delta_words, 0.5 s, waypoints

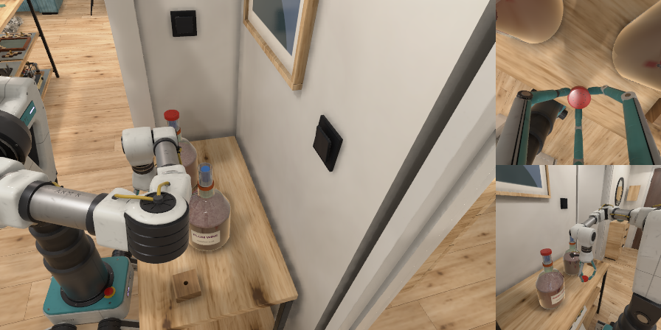R -256 829 642, 0 100 0, 31 0 -95, 40, tips 0 -24 198, 23 15 199, -24 14 199. Camera 1649, 4 68 73, 100 -6 0

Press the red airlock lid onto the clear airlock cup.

R right 1 up 8 tipaway 0 close 15t500526492i462477483m538478483
